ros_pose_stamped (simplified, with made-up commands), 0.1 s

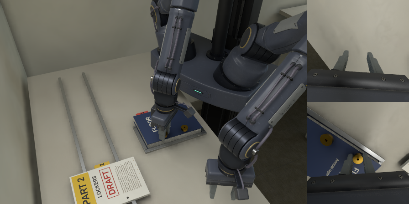R 374 66 792, 0 0 -100, 97 26 0, 24. L 462 352 831, 0 0 -100, 62 -79 0, 46. Base. Camera 893 497 1510, -56 -52 -65, -68 73 0
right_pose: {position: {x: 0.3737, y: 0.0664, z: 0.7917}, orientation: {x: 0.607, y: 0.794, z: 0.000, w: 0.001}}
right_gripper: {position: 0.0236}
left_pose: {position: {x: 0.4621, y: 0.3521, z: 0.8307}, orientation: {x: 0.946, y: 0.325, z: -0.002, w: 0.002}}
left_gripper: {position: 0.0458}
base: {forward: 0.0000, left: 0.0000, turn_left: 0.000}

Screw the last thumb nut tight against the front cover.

right_pose: {position: {x: 0.3731, y: 0.0658, z: 0.7910}, orientation: {x: 0.709, y: 0.705, z: 0.000, w: 0.001}}
right_gripper: {position: 0.0161}
left_pose: {position: {x: 0.4619, y: 0.3520, z: 0.8309}, orientation: {x: 0.946, y: 0.325, z: -0.002, w: 0.002}}
